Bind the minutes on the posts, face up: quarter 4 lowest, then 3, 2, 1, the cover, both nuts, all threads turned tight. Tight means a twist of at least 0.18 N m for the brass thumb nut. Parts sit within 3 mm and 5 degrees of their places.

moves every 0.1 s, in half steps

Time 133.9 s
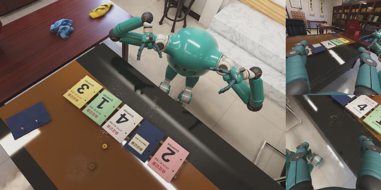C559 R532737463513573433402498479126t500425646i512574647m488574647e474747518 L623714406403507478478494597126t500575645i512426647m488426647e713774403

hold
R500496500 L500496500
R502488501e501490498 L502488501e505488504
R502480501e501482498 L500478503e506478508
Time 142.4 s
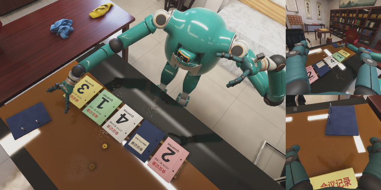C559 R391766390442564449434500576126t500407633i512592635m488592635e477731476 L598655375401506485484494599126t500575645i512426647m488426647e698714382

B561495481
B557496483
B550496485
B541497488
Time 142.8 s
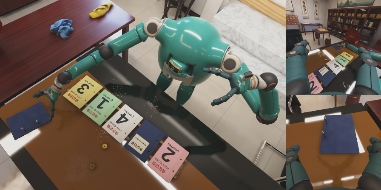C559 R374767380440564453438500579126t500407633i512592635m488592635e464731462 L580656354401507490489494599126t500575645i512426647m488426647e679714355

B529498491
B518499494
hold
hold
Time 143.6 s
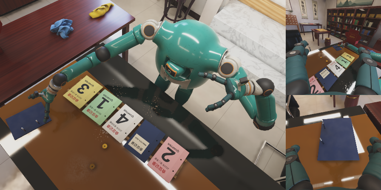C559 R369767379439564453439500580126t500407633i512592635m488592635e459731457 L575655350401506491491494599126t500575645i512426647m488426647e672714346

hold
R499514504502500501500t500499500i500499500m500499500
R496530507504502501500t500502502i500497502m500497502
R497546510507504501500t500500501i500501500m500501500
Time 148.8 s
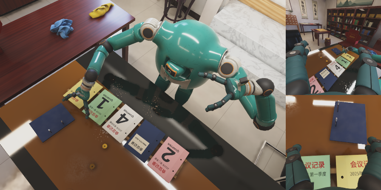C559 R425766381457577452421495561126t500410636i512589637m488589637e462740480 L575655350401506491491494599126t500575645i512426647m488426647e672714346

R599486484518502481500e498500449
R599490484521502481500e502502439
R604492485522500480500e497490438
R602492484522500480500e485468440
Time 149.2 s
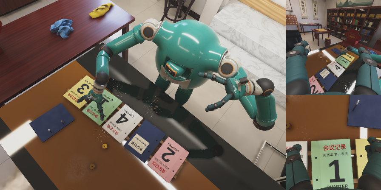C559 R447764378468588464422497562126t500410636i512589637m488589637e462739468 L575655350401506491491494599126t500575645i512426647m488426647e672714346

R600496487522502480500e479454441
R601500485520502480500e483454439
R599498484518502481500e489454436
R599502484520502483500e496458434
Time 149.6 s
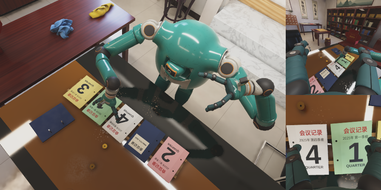C559 R470763374480596478423498563126t500410636i512589637m488589637e459729454 L575655350401506491491494599126t500575645i512426647m488426647e672714346

R597506484517502483500e503460434
R589510484514502486500e506466440
R575514485510500488500e510476448
R554518485508500491500e512492463
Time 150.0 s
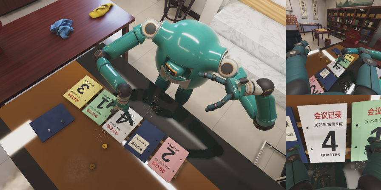C559 R489766371490599489423499564126t500410636i512589637m488589637e460722441 L575655350401506491491494599126t500575645i512426647m488426647e672714346

R533518486
R515512492
hold
hold
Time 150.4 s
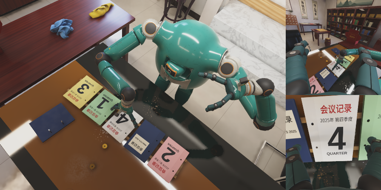C559 R494768369492599491424500565126t500410636i512589637m488589637e462723438 L575655350401506491491494599126t500575645i512426647m488426647e672714346

R494514492507500495500t500505503i500496503m500496503
R490530484513500490500t500506504i500495504m500495504
R491536482515500489500t500501500i500499500m500499500
R494534485512502492500t500506503i500495502m500495502
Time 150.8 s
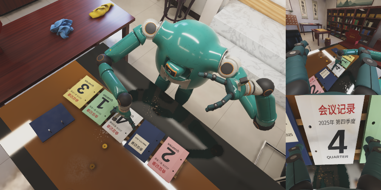C559 R492773367497600498424499565126t500414639i512586640m488585640e464724435 L575655350401506491491494599126t500575645i512426647m488426647e672714346

R498526493507502495500t500501501i500498501m500498501
R498516499t500504503i500495503m500495503
R499512502500500500500t500511505i500489505m500489505
R500508500t500520508i500483507m500483507
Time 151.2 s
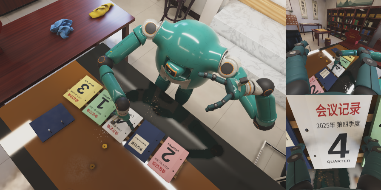C559 R492778366500600502424499565126t500419641i512580642m488580642e466725434 L575655350401506491491494599126t500575645i512426647m488426647e672714346

R499504502t500497499i500503499m500504499
R496506505t500495498i500506498m500506498
Rt500494497i500506497m500506497
R497506500i500503498m500502498
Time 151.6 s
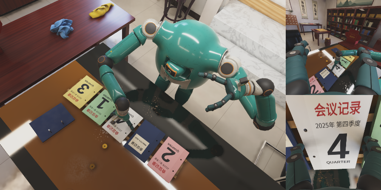C559 R492778366500600501424499565126t500415640i512583641m488583641e465725434 L575655350401506491491494599126t500575645i512426647m488426647e672714346

R501508498i500501500
R503510500t500501500m500499500
Rt500502501i500499500
R500502500i500499500
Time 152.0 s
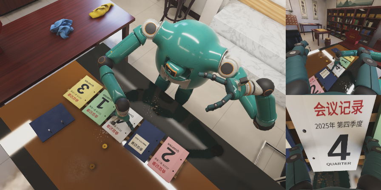C559 R492780366500600501424499565126t500415639i512583641m488583641e466726434 L575655350401506491491494599126t500575645i512426647m488426647e672714346

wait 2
Rt500501500i500496503m500497502
Rt500501500
Rt500499500i500495503m500497502
Ri500498501m500502499
Rt500509504i500492503m500495502
Rt500519508i500484506m500487505
Rt500526509i500477507m500481507
hold
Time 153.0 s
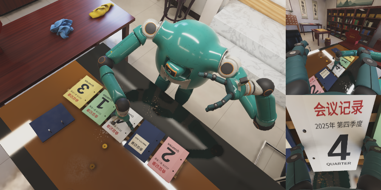C559 R492780366499600502424499565126t500417640i512579643m488580643e466726434 L575655350401506491491494599126t500575645i512426647m488426647e672714346

R500498500t500525509i500476508m500481507
R500492500
R500480500
R498466499
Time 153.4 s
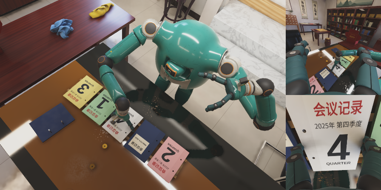C559 R492777366500600502424499565126t500416640i512579644m488579643e465725434 L575655350401506491491494599126t500575645i512426647m488426647e672714346

R492462501t500525509i500478507m500484506
R479462503
R458464509t500523508i500480506m500485505
R432466513500502500500t500522508i500481506m500486505
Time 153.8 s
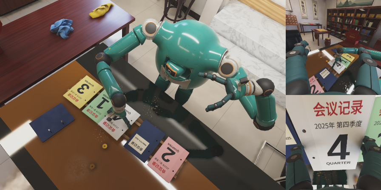C559 R485769368500600501424499565126t500416640i512579644m488579644e462721435 L575655350401506491491494599126t500575645i512426647m488426647e672714346

R412470518t500521508
R400476520500504500500m500487504
R394480521500504500500t500520507i500482506m500488504
R393484522500504500500
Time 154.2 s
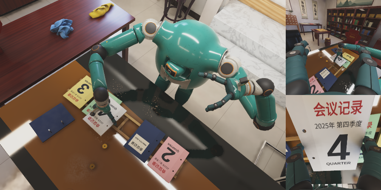C559 R463764372500600501426499567126t500416640i512579644m488579643e456714443 L575655350401506491491494599126t500575645i512426647m488426647e672714346

R394486521500506500500t500521508i500481506m500487505
R393490522500506500500t500524509i500479507m500485506
R391492521t500525509i500478507m500484506e491486516
R391492521499504502500
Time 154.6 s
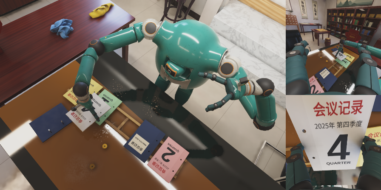C559 R439762377501600501428500570126t500416640i512579644m488579644e453710449 L575655350401506491491494599126t500575645i512426647m488426647e672714346

R393496522499506502500t500524508m500484505
R391498521t500523508i500479507m500485505
R394502521499504502500
R401506519t500522508m500486505
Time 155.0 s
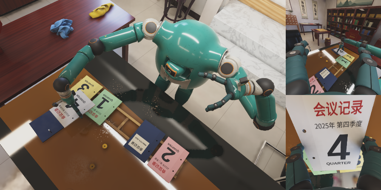C559 R416762382501600500431501572126t500416640i512579644m488579643e453706447 L575655350401506491491494599126t500575645i512426647m488426647e672714346

R416512513
R441520508502502501500i500480507
R465518504t500520508m500487505
R486508501500500503500
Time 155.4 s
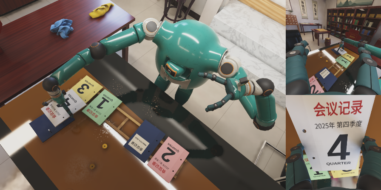C559 R405766385501600501431500573126t500416640i512579644m488579643e456704437 L575655350401506491491494599126t500575645i512426647m488426647e672714346

Rt500519507i500481506m500488504
Rt500519507i500483506m500489504
R500500500i500482506
Rt500521508i500480506m500487504 B504499500
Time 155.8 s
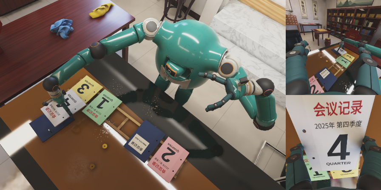C559 R405766385500600501431500573126t500416640i512579644m488579643e456704438 L575655350401506491491494599126t500575645i512426647m488426647e672714346

Rt500523509i500479507m500486505 B516496499
B531493497
Rt500525509i500478507m500485505 B543490496
B547489497
